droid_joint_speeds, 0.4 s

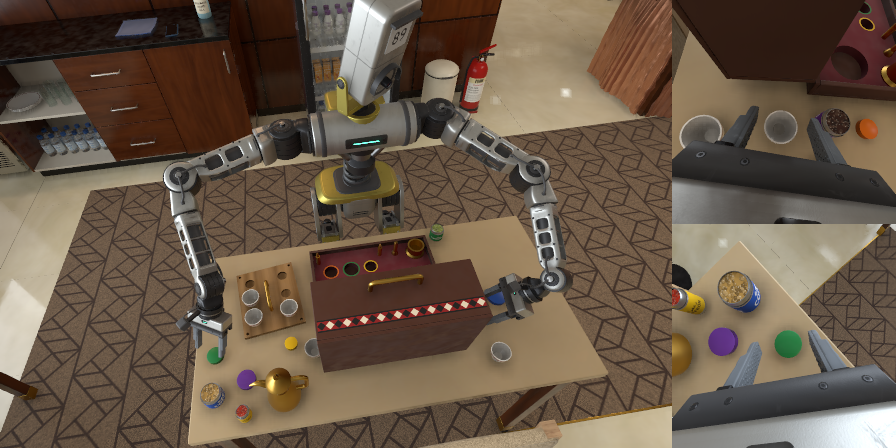R joints 85 75 -118 88 -120 40 64, 467 -517 65, 41 -23 -88, -50 -87 0, 66. L joints 73 46 -99 54 -42 73 -108, 497 268 81, -12 -66 -74, -98 17 0, 69. Torso joints 448. Base. Camera 950 -186 1105, -64 6 -77, 16 99 -5

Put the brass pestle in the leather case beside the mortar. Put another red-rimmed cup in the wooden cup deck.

[-0.14, -0.09, -0.02, -0.12, -0.05, -0.14, 0.09, 0.40, -0.09, -0.06, 0.02, -0.10, 0.01, -0.02, -0.08, 0.38, 0.000, 0.000, 0.000, 0.000]
